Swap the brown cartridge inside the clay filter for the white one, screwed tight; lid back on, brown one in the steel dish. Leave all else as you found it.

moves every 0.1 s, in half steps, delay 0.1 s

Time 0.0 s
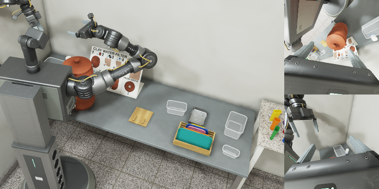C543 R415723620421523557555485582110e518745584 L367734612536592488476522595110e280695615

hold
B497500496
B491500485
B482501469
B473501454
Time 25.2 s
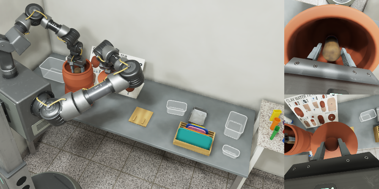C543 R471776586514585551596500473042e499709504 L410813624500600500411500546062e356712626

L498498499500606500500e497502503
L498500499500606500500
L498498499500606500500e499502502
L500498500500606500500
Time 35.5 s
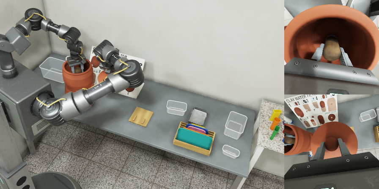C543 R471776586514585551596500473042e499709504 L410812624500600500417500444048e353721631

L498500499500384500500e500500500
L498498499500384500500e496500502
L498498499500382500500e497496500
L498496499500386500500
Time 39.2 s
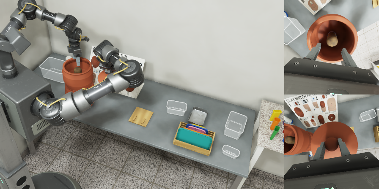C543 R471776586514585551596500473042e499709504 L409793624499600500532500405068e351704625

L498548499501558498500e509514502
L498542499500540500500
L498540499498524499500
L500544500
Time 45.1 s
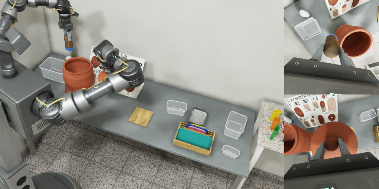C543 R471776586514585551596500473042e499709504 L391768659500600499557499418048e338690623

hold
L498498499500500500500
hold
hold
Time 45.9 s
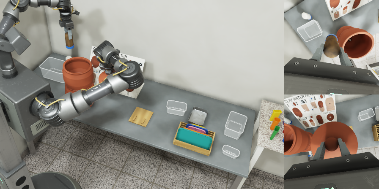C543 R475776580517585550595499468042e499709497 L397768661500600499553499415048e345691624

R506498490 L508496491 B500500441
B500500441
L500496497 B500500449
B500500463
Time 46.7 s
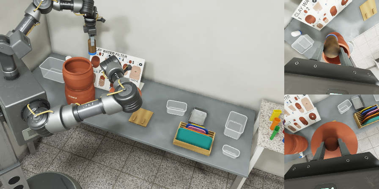C543 R492776552528585545586499449042e497709466 L432767648500600500533500406048e375691624

B526499477
B534499471
L510500498 B541499465
R504500498 B547498460
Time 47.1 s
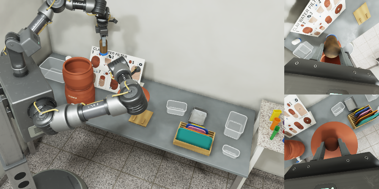C543 R506776549531585543582500442042e503709463 L454768648500600500526500403048e390691628

B552498453
L501498498 B557498450
B561497446
R503498497 L504498495 B564497441
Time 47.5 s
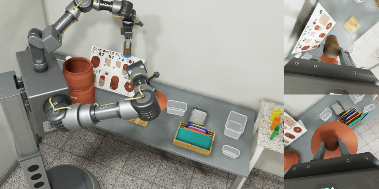C543 R535776537538585537571499429042e519709452 L501768645500600500510500400048e439691635

B565496441
B566496440
B566496440
B564496443
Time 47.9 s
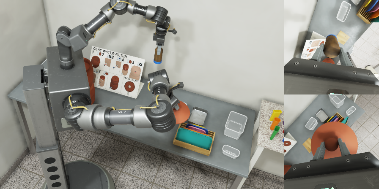C543 R565776519544585529556500417042e533709438 L551768630500600500491500400048e487691632

B561497446
B558497449
B553497453
B548498456
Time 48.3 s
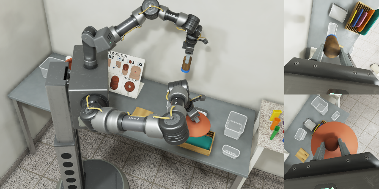C543 R588777499548585522542500409042e542709425 L592768611499600500475500403048e529691623

B542498464
B535498469
L492496504 B527499476
R493494502 B519499485
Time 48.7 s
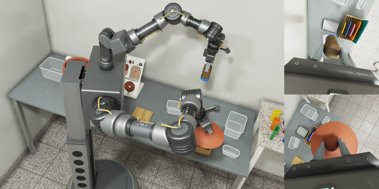C543 R599777485550585518534500406042e547709417 L614768597499600500466500406048e550691616

R492492506 L492494506 B511499491
hold
hold
hold
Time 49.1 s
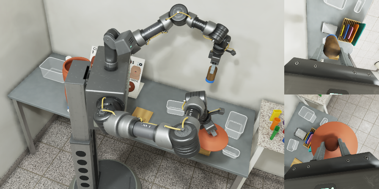C543 R602776483550585517532500405042e549709415 L618768595500600500465500406048e557691614

L496496499
hold
hold
hold
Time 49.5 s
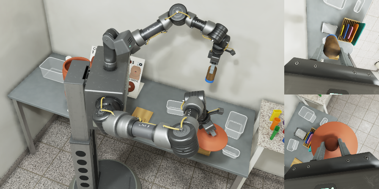C543 R602776483550585517532500405042e549709414 L618768594500600500464500407048e558691614

hold
hold
hold
L498520499 B500500500
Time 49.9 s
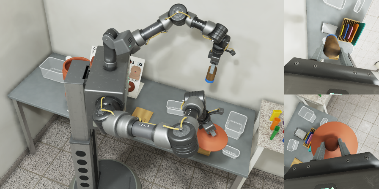C543 R601776483550585516532500405042e549709414 L618768594500600500464500407048e558691613

L498548499500502500500
L500580500500504500500
L500602503500504500500
L500618500500506500500
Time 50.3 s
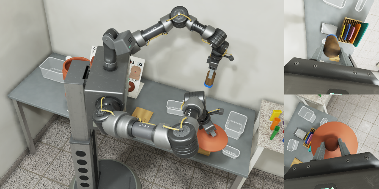C543 R601776483550585517532500405042e549709414 L618783594500600500462500407048e562699618

L500622500500506500500e529584525
L498626499498506499500e532600524
L498626499498504499500e525594516
L498628499500504500500e522596508
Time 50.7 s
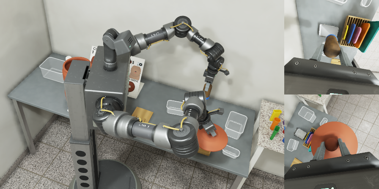C543 R601776483550585517532500405042e549709414 L619810594500600500458500409048e567718622

L498624499500504500500
L497620500500504500500
L500612500
L499590502500502500500
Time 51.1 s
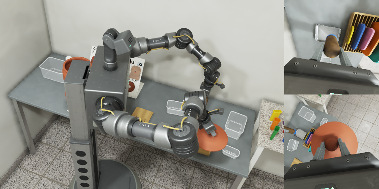C543 R601776483550585516532500405042e549709414 L619835593499600500456500410048e571737620

L497562500
L498530499
hold
hold
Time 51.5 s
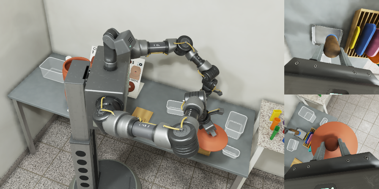C543 R601776483550585516532500405042e549709414 L619844593499600500456500410048e572743619

hold
hold
L494512508
L488530514
L486550514
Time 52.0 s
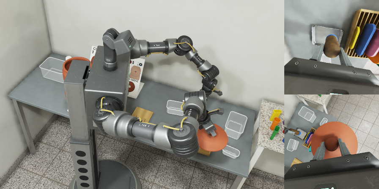C543 R601776483550585517532500405042e549709414 L618845594499600500456500410048e572744619

L491560508
L495556503
L499542502
L500528500
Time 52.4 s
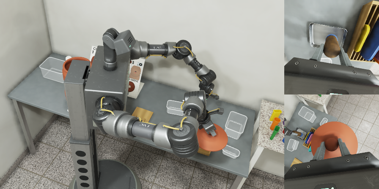C543 R601776483550585516532500405042e549709414 L617858596499600500456500410048e571753618

L498520499
L497510500
hold
hold
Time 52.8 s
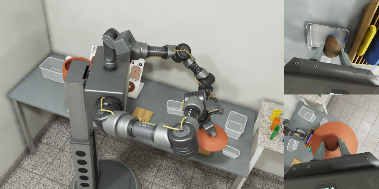C543 R601776483550585516532500405042e549709414 L617861596499600500456500410048e571756617

L498500499500500500527
hold
hold
hold
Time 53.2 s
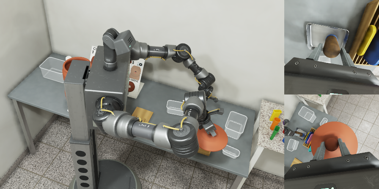C543 R601776483550585517532500405042e549709414 L617861596499600500456499410066e571756617

L499496502
L499476502
L498450506
L492420519500498500500
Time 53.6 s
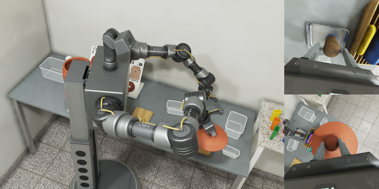C543 R601776483550585517532500405042e549709414 L616860596499600500456500410075e571755618

L486402535500496500500
L480390551500492500500
L474390565500490500500
L472392573500490500500
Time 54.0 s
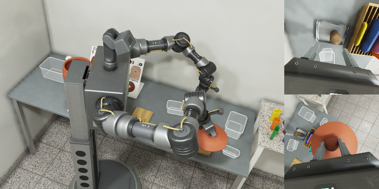C543 R601776483550585517532500405042e549709414 L614838604500600500459500409075e566738634

L471396578500490500500
L472402573499490502500e454436560
L473408569500490503500
L476426556502492501500
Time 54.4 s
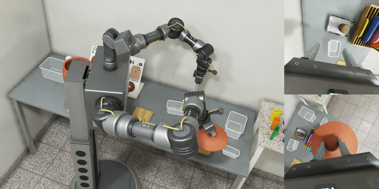C543 R601776483550585517532500405042e549709414 L608817619500600499466500406075e556724647

L483448541502494501500
L491472523
L498490509
L499498502500500500500
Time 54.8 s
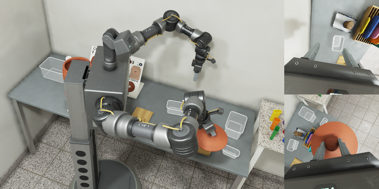C543 R601776483550585516532500405042e549709414 L605807626500600500469500405075e552721651

hold
L498500499
B498500500
B492500502
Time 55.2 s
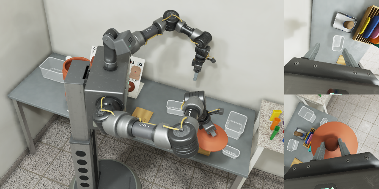C543 R601776483550585517532500405042e549709414 L605807626500600500469500405075e552721651

B483500503
B473500504
B465500505
B457500506
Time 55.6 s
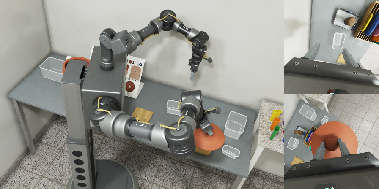C543 R594777485550585517533500406042e540709416 L596808629499600500471500404075e539721653

B450500508
B444500510
B440500512
B436499513
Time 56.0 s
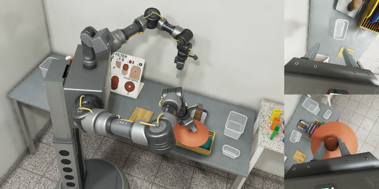C543 R572776489549585519536500407042e519709419 L570808633500600500473500404075e512721656

B433499514
B431499512
B431499512
B433499513
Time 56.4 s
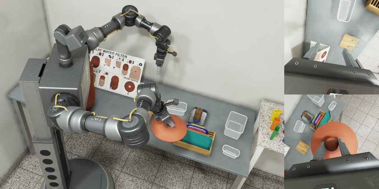C543 R543776495549585520539500408042e494709423 L535808638500600500477500403075e476721659

B435499512
B437500511
B443500510
B448500511
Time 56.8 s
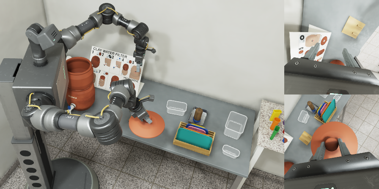C543 R516776498548585522543500410042e469709424 L503808642500600500480500402075e444721660

B455500510
B462500508
B471500506
B479500505
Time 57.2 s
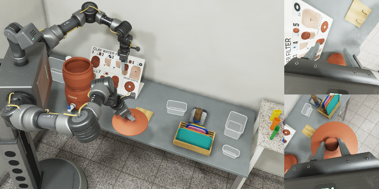C543 R498776501548585523545499411042e455709426 L481807643500600500483500401075e424721661

B488500503
B496500503
B500500510
B501500524
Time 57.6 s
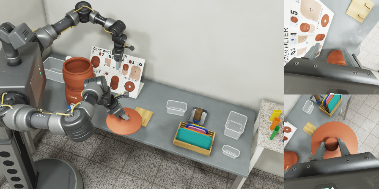C543 R494776502547585524546500411042e453709427 L476807644500600500484500401075e419721661

R499498504 L499500504 B501500538
L494500508 B500500550
R494494508 L492500506 B500500560
R496494505 B500500567
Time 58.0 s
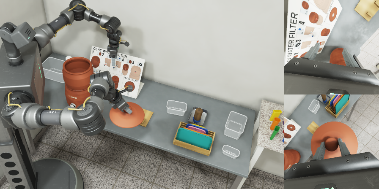C543 R496776520544585530557500418042e467709443 L460808660500600500497500400075e399721670

L497498500 B500500571
B500500573
B500500572
B500500569
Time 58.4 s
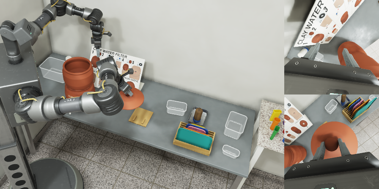C543 R494776553536585538573500432042e482709472 L428808681500600500518500402075e365721678

B500500564
B500500557
B500500545
L503498497 B500500532
